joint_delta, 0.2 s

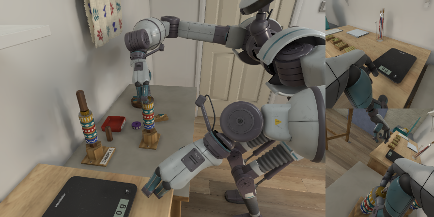R joints 129 23 -91 101 109 -56 -13, 626 177 217, -9 0 -100, 2 100 0, 14, tips 24 33 134, 26 81 136, 9 54 93. L joints 96 113 -72 131 57 -44 97, 545 556 183, 37 -33 -87, -66 -75 1, 36, tips 23 -19 141, 23 -97 143, 8 -54 93. Torso joints 352. Camera 516 908 605, 5 -86 -50, -100 -5 -2

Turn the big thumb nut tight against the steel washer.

R543516446554396569727498t501502498i500497498m500500498 L498498493500491502505499t500500500i500499501m500499500 T505
